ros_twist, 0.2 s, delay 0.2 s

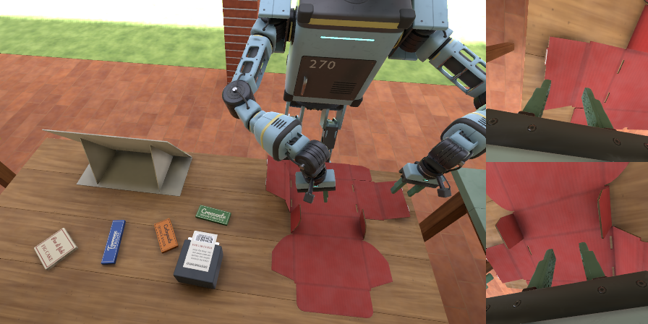R 556 -44 117, 3 27 -96, 3 -96 -27, 39. L 469 258 86, 1 -14 -99, 1 -99 14, 50. Base. Camera 1016 -226 867, -61 -8 -79, -13 99 0

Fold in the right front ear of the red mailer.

right_twist: {linear: {x: -0.236, y: -0.046, z: -0.010}, angular: {x: -0.12, y: -0.03, z: -0.02}}
right_gripper: {position: 0.060}
left_twist: {linear: {x: 0.000, y: 0.000, z: 0.000}, angular: {x: 0.00, y: 0.00, z: 0.00}}
left_gripper: {position: 0.050}
cmd_vel: {linear: {x: 0.000, y: 0.000}, angular: {z: 0.00}}
